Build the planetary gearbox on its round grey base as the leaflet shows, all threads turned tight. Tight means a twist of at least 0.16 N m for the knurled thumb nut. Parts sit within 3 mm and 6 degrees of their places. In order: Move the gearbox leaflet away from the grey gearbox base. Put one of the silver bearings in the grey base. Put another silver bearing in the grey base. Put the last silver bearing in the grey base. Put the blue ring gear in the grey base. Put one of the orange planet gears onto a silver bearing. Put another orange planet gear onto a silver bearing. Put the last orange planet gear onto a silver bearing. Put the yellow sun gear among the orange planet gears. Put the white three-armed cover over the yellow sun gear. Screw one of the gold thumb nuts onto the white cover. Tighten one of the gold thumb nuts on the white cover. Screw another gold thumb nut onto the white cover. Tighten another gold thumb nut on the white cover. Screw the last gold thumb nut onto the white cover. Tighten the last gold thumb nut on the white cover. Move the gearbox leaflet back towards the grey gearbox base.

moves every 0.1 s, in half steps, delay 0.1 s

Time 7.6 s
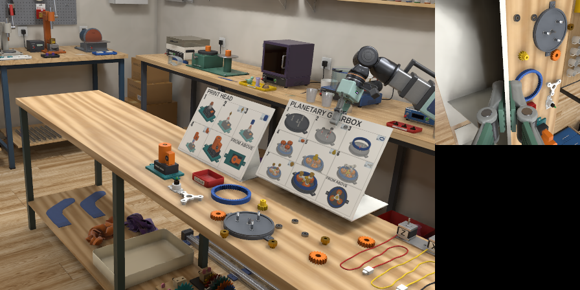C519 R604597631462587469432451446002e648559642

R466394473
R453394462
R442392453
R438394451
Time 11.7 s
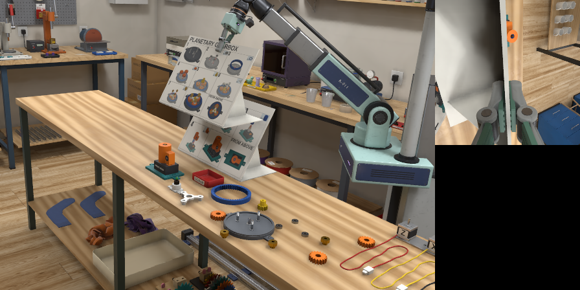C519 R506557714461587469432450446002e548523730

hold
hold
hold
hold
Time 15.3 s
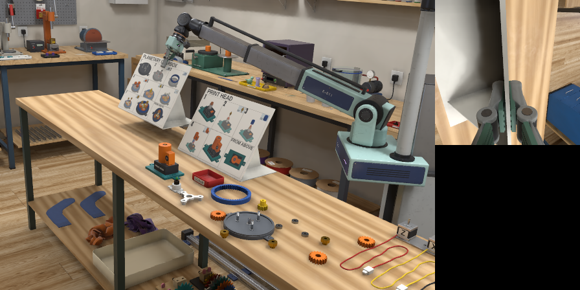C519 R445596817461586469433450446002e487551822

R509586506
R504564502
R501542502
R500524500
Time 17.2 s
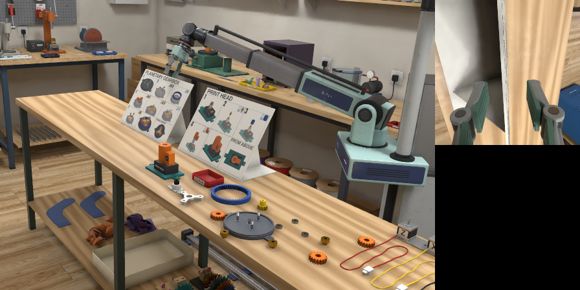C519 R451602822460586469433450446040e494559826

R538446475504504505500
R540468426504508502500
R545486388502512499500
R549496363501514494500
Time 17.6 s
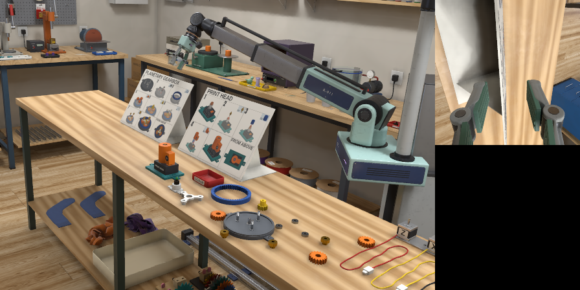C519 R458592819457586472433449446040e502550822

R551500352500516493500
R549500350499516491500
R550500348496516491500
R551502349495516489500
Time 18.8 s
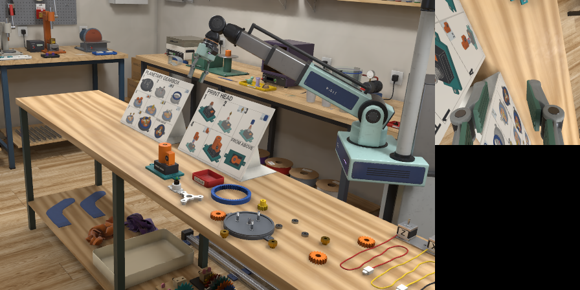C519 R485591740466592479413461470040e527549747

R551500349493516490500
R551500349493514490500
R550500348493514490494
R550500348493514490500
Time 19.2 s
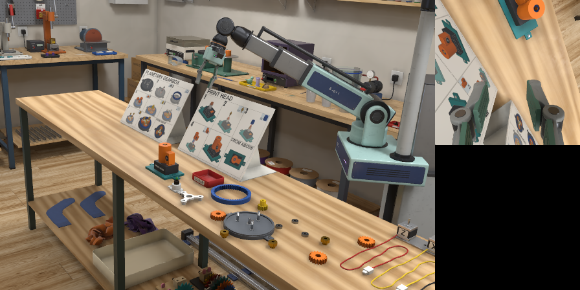C519 R494591713470593479408466480040e534549724

R551500349491514491500
R551500349491514491500
R551500349491514491500
R550500348491512491500
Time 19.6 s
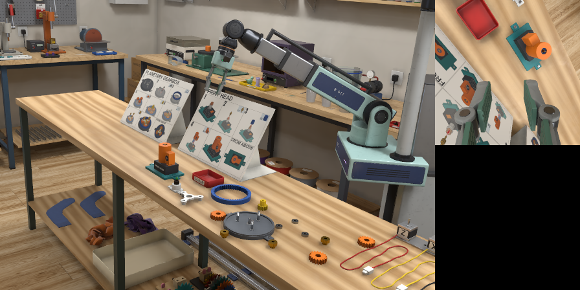C519 R504591687473594478405470490034e541549702

R550500348490512490500
R550500348490512490500
R550500348490514490500
R550502348490514490500
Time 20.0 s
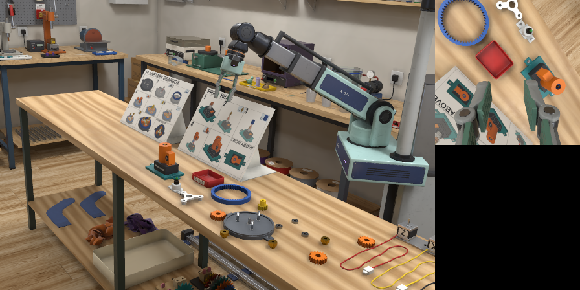C519 R513591660476594476403475499034e548549680

R550506348492512489500
R548520349492512489500
R550534348492512489500
R551550349491512487500
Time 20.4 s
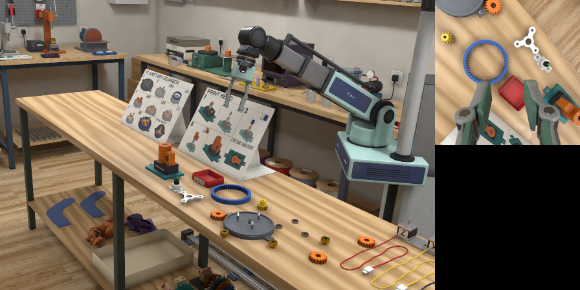C519 R522592632480594473402482508034e553550658

R551562349492512486500
R551570349494514485500
R550572348495514486500
R550570348496512488500
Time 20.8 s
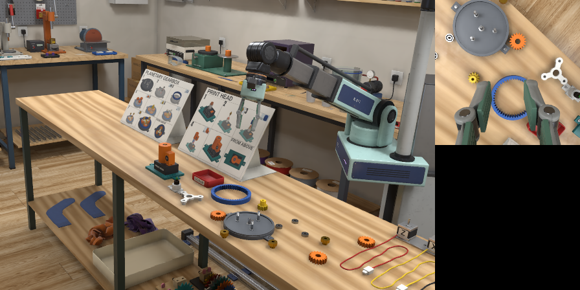C519 R531602606486595471402490517034e558558636

R548570349495512489500
R545572361494512492500
R539572380494510492500
R528570416495508496500
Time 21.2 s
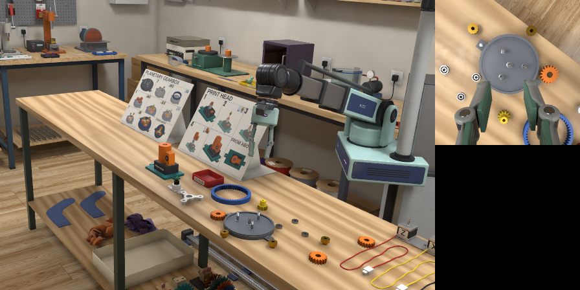C519 R540615579490595470403497525034e563568614

R515564449496504498500
R506552478
R501534494
R499520498
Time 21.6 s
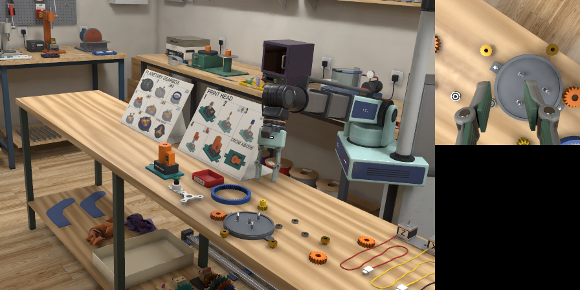C519 R544626568490594469404499528034e565578604

hold
hold
hold
R514508502
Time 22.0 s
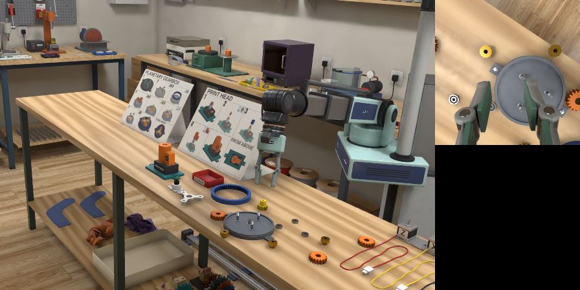C519 R544629567490594468404500528034e565580604

R530522503
R559544506
R585564508
R604578511
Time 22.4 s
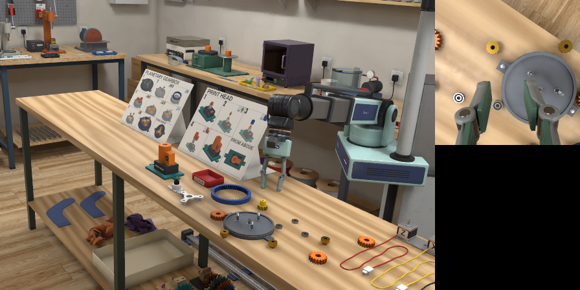C519 R550634568490594468404500528034e570583605

R613584512
R608594513
R597598511
R570594508
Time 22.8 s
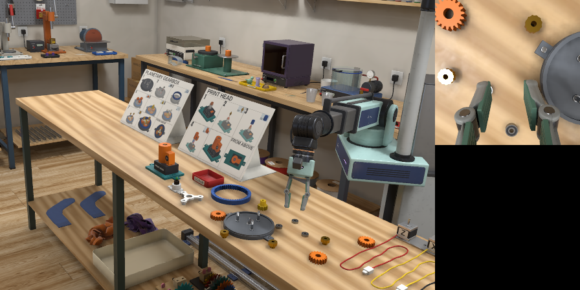C519 R569649570490594468404499528034e587596608

R544580505
R521550502
R507524500
hold
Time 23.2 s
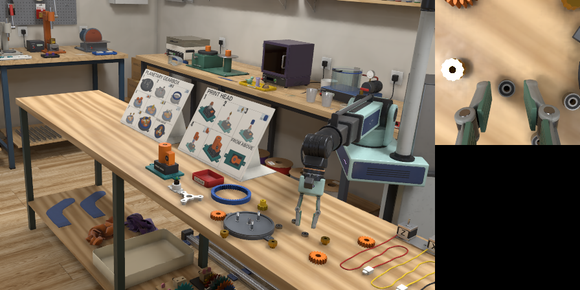C519 R577662571490594468404499528034e596609610

hold
hold
R501510502
R501522502
R501532502499500498500
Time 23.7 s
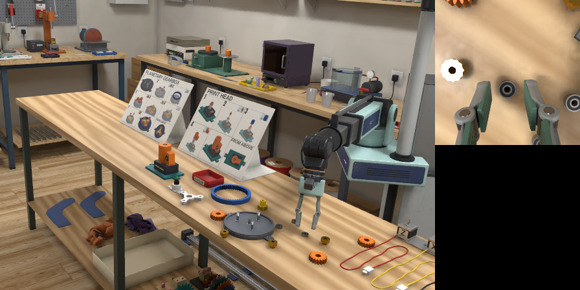C519 R577663571490594468404500528034e596609610

R500532500
R500522500
hold
R500504500
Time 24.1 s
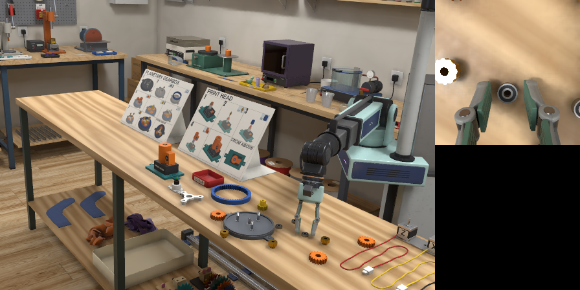C519 R577668571491594468404500528034e596614611

R500502500500500500466
hold
R500500500
hold
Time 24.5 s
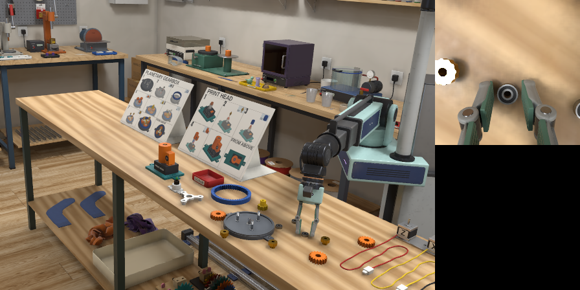C519 R577669571491594468404500528021e596614611

hold
hold
R498486501
R494470499
R476446500500504500500
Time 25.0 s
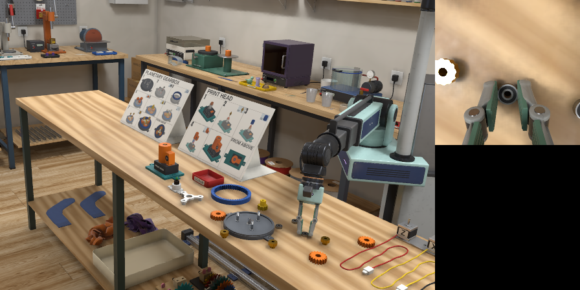C519 R577668571491594468404500528020e596614611

R452430498500506500500
R417434498500510500500
R392450497500514500500
R373474498502516499500
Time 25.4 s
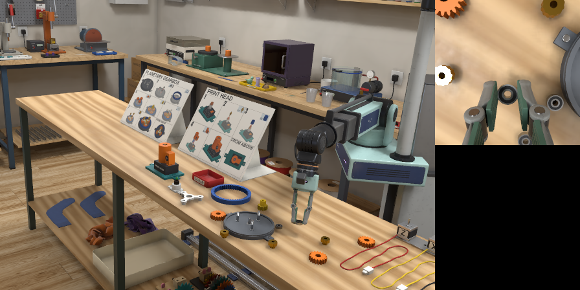C519 R567656571490594468405501532020e585603609

R368488499501518502500
R377498498501516502500
R393502499501514502500
R426508500500510500500
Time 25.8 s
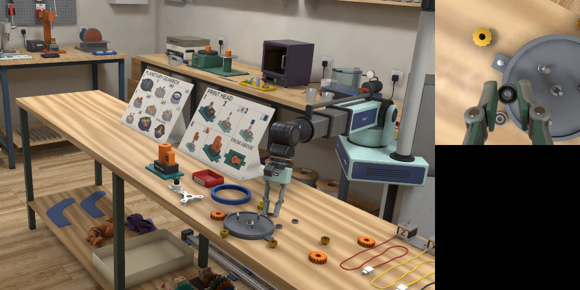C519 R545654570487594470409500541020e567602606

R454514501
hold
R493506500
hold
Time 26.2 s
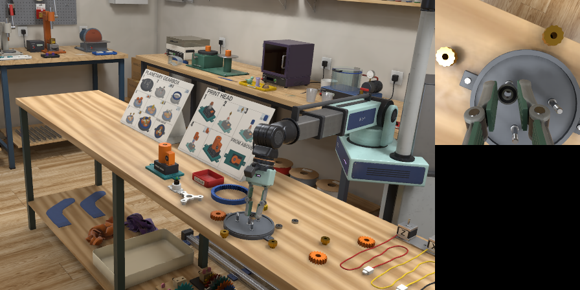C519 R537656570486594470410501544020e562603606

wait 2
R502504499500502500500
R502508499
R500512500
R500510500
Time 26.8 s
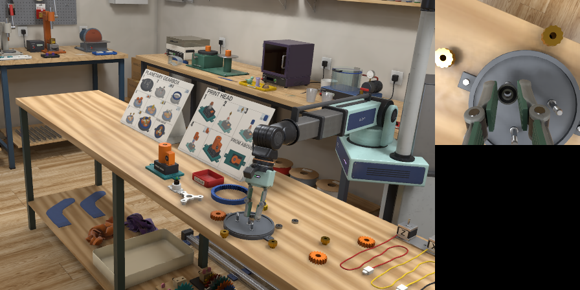C519 R537657570486594470411501545020e562604606

R500508500
hold
hold
hold
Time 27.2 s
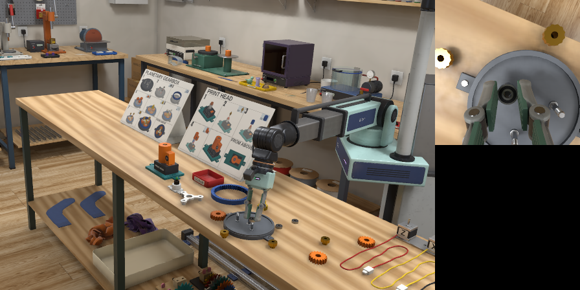C519 R537658570485594470411500545020e562605606

hold
R500504500
R500508500
R500516500
R500522500
R500526500
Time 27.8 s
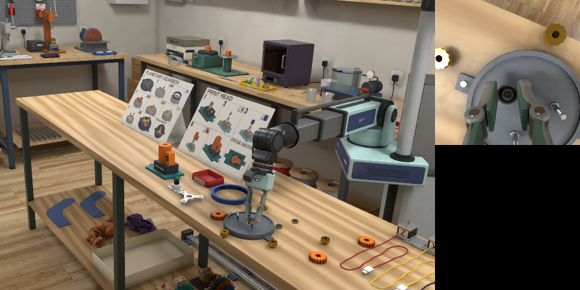C519 R537659570486594470411501545020e562606606

R500526500
R500522500
R500516500
hold
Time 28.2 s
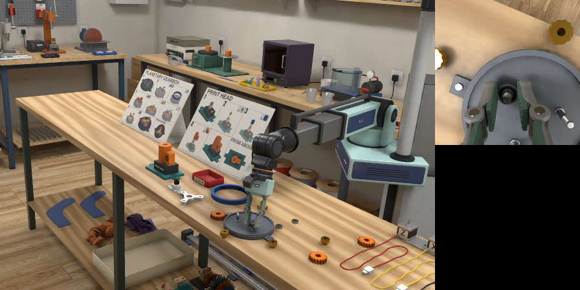C519 R537664570485594470411501545020e562610606

hold
hold
R500502500500500500510
R500502500500500500508
hold
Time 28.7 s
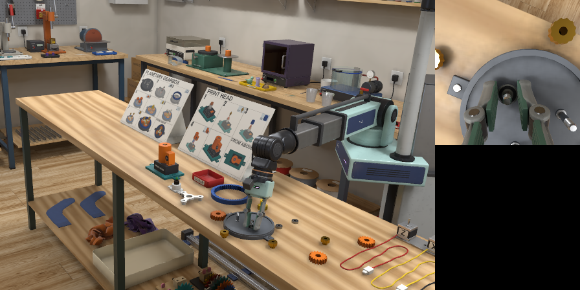C519 R537665570485594470411500545021e562611606

hold
hold
hold
R505476504
R514454509500498500500
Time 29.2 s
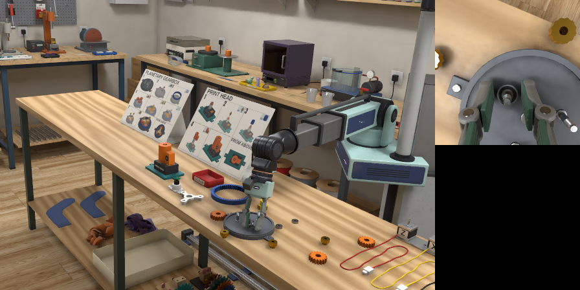C519 R537665570485594470411500545029e562611606

R543438525500496500500
R573440543500494500505
R606460561500492500500
R625482573501490502500
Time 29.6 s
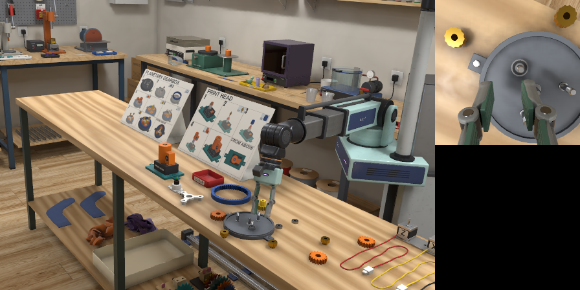C519 R546655575486594470410500543033e568604610

R628506575502490499500
R621524571502492499500
R589542551502494499500
R556552533502496499500
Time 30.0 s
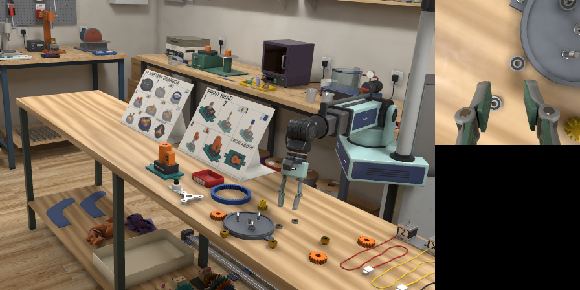C519 R567656588488594470407500538034e588603624

R525540514
R509522506
hold
hold
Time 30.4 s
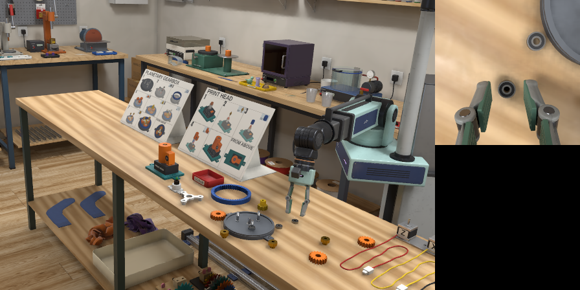C519 R572663591488595470407500537034e594609628

hold
R500512500
R502522499
R502532499
R503532500
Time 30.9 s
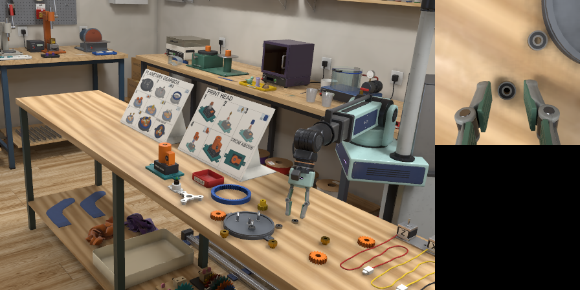C519 R573666591488595470407500537034e594611628

R501522502
hold
hold
R500500500500500500466
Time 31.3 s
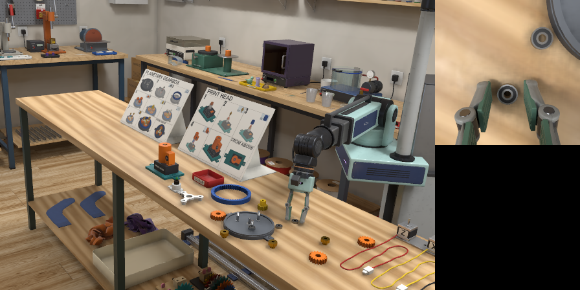C519 R573668591488595470407500537034e594614628

hold
hold
hold
hold
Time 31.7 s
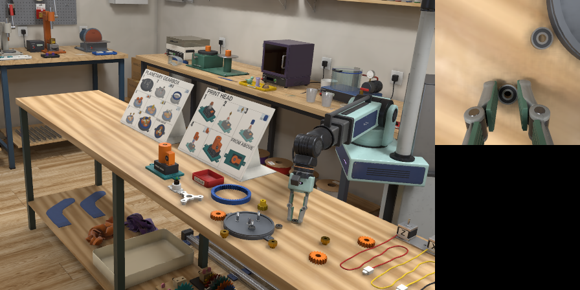C519 R573668591488595470407500537020e594614628

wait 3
R497488500
R494470499
R474444494500502500500
R450426489500506500500
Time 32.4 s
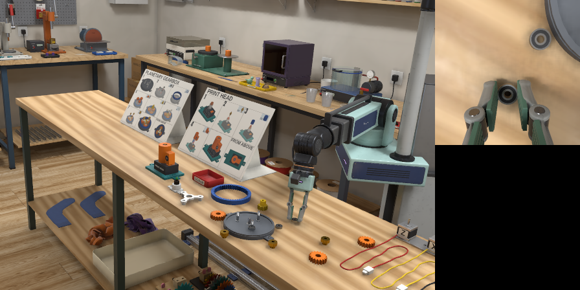C519 R572666591488595470407500537020e594612628

R414432483500510500500
R389452477500512500500
R379476477500514500500
R389492477500512500500
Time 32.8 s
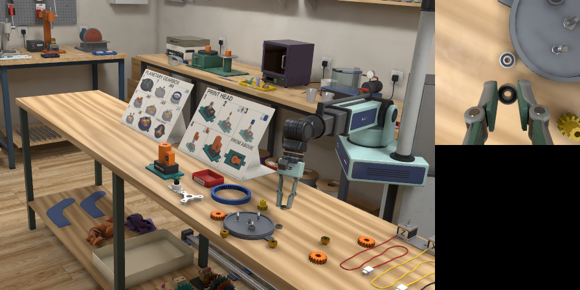C519 R560655589487595471409500541020e583603624

R419506484500510500500
R451514491
R478512496
R493506500
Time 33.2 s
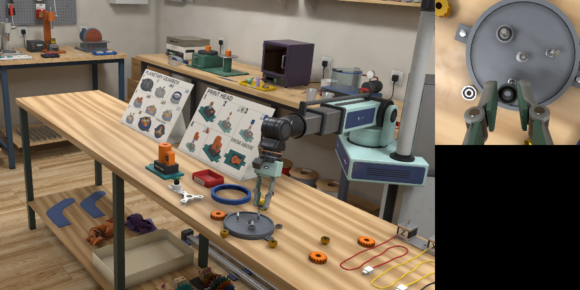C519 R544655585486595472412501547020e569603620

hold
hold
hold
R500504500
R500508500
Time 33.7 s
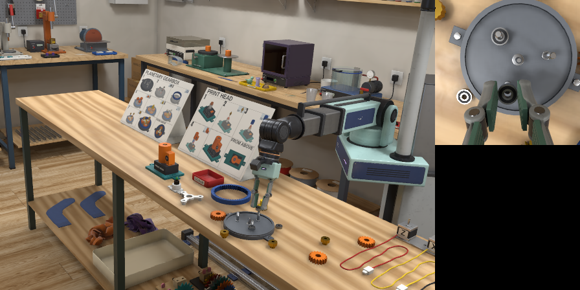C519 R543656585486595472412501547020e568603620

R500512500
R500512500
hold
hold
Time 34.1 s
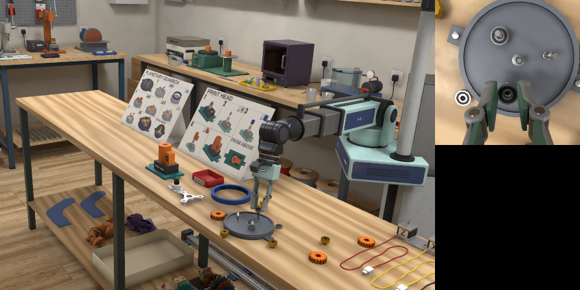C519 R543658585486595472412501547020e568605620

hold
R500504500
R500508500
R500516500
R500522500
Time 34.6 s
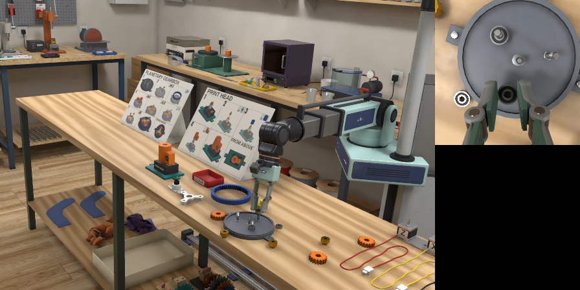C519 R543659585486595472412501547020e568606620

R500528500
R500528500
R500522500
R500514500
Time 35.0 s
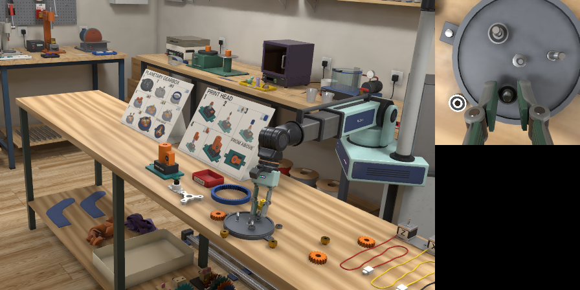C519 R543663585486595472412501547020e568609620

R500508500
hold
hold
R500502500501500502510
R500502500501500502508
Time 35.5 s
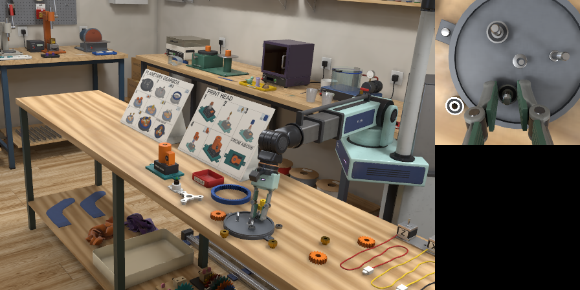C519 R543665585485595471412501547020e568611620

hold
hold
hold
hold
R502478499500498500500
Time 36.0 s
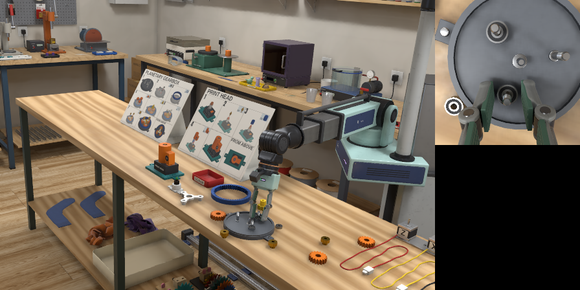C519 R543665585485595472412500547028e569611619

R504456499502490499500
R512442496505466496500
R521446495509438496500
R531464492515408497500
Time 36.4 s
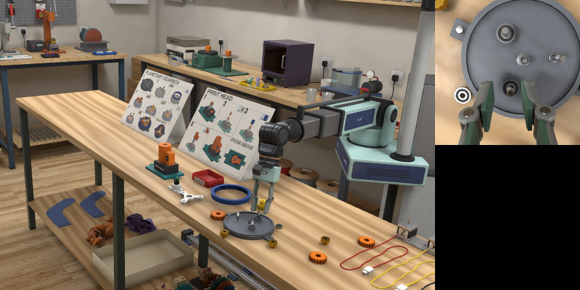C519 R544658585489595472407500536028e568606619

R537482490519388499505
R540496491522376504500
R539502489522372506500
R542500489521372509500
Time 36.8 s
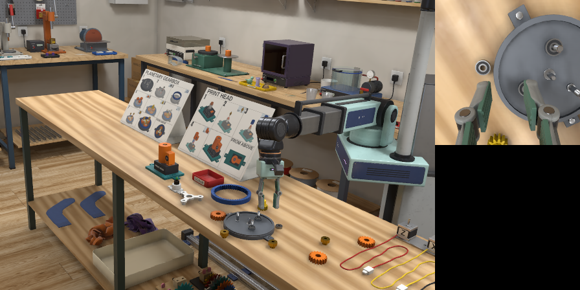C519 R551654584504598482405499470033e565600613

R539502489519374513500
R537512490515380514500
R531526492511392515500
R523542494507420513500
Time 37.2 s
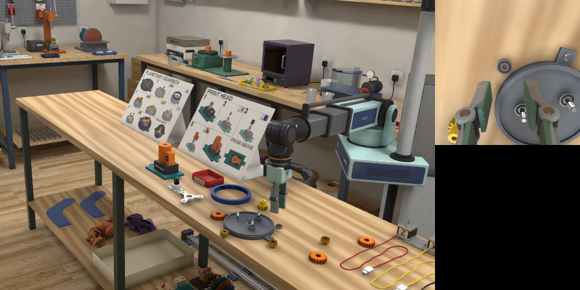C519 R558656582504600497452500412033e570600604

R513550498503450508500
R506538498501476504500
R502520499
R502506499500498500500
